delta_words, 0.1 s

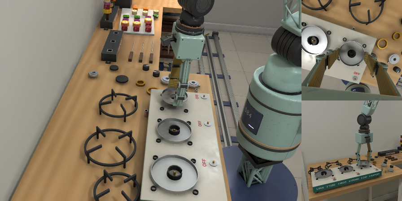R 133 634 935, -6 100 0, -12 -1 99, 95. Base. Camera 743, 4 59 81, 100 -7 0

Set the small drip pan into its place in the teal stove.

R right 1 down 4 tipright 1 close 7
